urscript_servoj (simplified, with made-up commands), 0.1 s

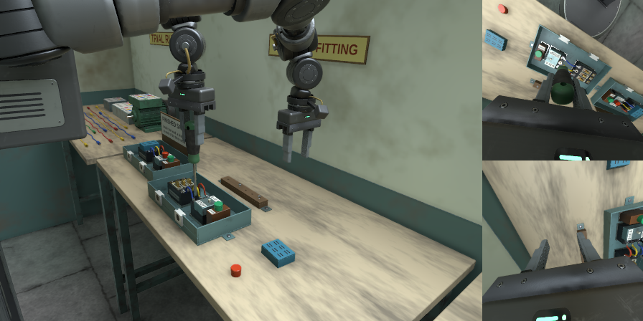R joints 101 9 -123 71 -64 20 59, 617 -149 982, 0 0 -100, -100 -7 0, 54. L joints 113 -11 -108 111 -61 13 50, 371 -53 1039, 1 -1 -100, -32 95 -1, 34. Torso joints 805. Camera 73 -736 1272, 50 78 -36, 85 -53 2
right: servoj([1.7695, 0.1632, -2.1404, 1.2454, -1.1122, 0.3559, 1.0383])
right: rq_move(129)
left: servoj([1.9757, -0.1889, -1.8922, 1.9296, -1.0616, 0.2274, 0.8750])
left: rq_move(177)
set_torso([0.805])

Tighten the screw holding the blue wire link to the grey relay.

right: servoj([1.7685, 0.1622, -2.1421, 1.2397, -1.1117, 0.3590, 1.0345])
left: servoj([2.0002, -0.2048, -1.9462, 1.9223, -0.9894, 0.2431, 0.3209])
left: rq_move(254)
